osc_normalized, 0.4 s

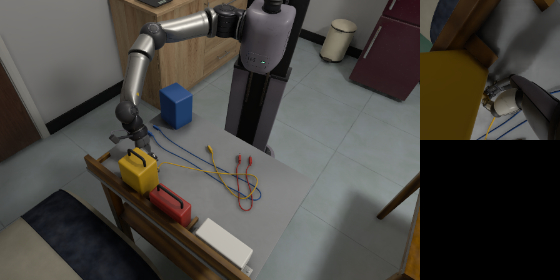R 605 -181 41, 36 87 -34, -17 -30 -94, 3, tips 13 36 101, 20 52 107, 6 52 107, -8 34 55. Base. Camera 1076 136 788, -65 -20 -73, -36 93 7

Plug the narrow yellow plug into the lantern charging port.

[0.001, 0.006, 0.007, 0.000, 0.000, 0.000, 1.00, 0.000, 0.000, 0.000, 0.000, 0.000, 0.000, 0.000, 0.000, 0.000, 0.000, 0.000, 0.000, 0.000, 0.000, 0.000]
